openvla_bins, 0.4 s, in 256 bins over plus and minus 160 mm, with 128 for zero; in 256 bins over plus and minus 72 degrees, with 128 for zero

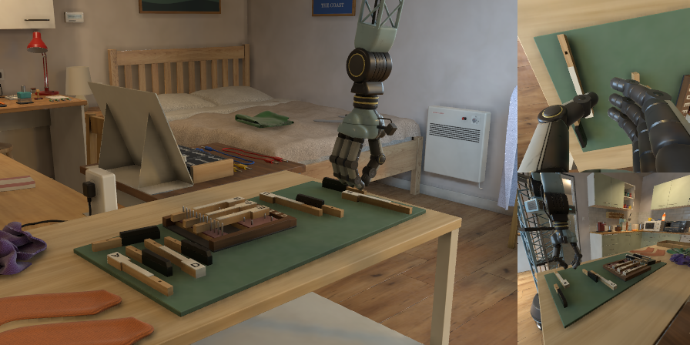R 250 13 1441, -5 97 23, -86 7 -51, 18, tips 0 -22 175, 30 19 178, 0 20 178, -30 19 178. Camera 473, 0 -97 -26

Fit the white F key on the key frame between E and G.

171 138 139 128 108 122 30 128 128 128 128 128 128 128 128 128 128 128 128
